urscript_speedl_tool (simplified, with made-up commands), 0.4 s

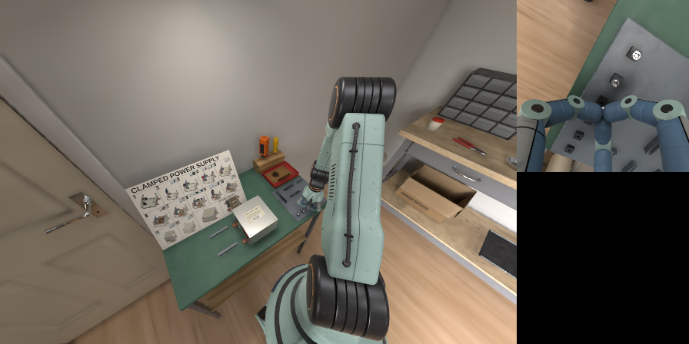R 248 740 460, 0 100 -1, -56 1 83, 3, tips 0 -10 132, 8 4 132, -9 5 132. Base. Camera 769, 0 73 68, 100 0 0

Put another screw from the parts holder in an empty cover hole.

speedl(in_tool([0.130, 0.087, -0.090, 0.00, 0.00, 0.00]), a=5)
rq_move(255)
set_thumb([0.000, -0.002, 0.001])
set_index([0.000, 0.000, 0.000])
set_middle([-0.002, 0.000, 0.002])
set_base([0.000, 0.000, 0.000])
